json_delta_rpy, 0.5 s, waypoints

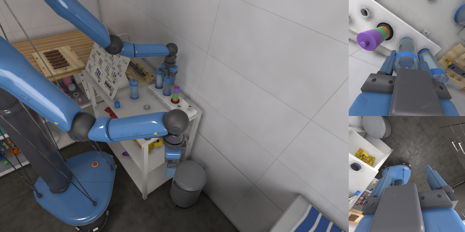R 591 -300 266, 0 0 -100, 0 -100 0, 94. L 607 372 132, 0 0 -100, -85 53 0, 57. Base. Camera 523 -698 931, 10 69 -72, 99 -4 11

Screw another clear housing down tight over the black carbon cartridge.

{"right": {"position": {"x": -0.1, "y": 0.2, "z": 0.1}}, "left": {"position": {"x": -0.3, "y": 0.8, "z": 0.6}, "rotation": {"roll": 0.0, "pitch": 0.0, "yaw": -2.5}, "grip": 0.77}, "base": {"forward": 0.1, "left": 0.0, "turn_left": 0.0}}
